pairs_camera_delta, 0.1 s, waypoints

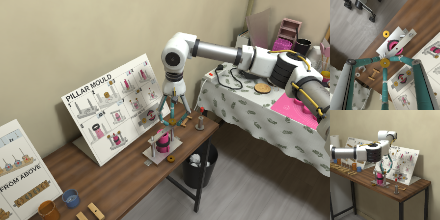R 29 43 976, -1 76 66, -87 -33 37, 35, tips 0 -24 200, 21 12 199, -20 12 199. Base. Camera 798, 0 -76 -65

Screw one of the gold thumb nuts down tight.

position x=+0 y=+1 z=+0 rotation rx=+0.0 ry=+0.0 rz=-0.1 grip=-1 thumb thumb_x=+0 thumb_y=+0 thumb_z=+0 index index_x=+0 index_y=+0 index_z=+0 middle middle_x=+0 middle_y=+0 middle_z=+0 | base forward=+0 left=+0 turn_left=+0.0
